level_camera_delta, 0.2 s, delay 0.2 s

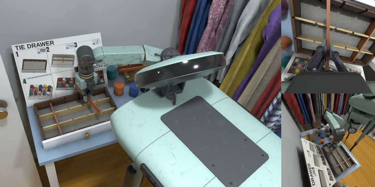R -139 950 864, 0 100 0, -77 0 -64, 5. Base. Camera 1056, 9 72 69, 99 -12 0

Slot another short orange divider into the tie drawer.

R440507457500523500495
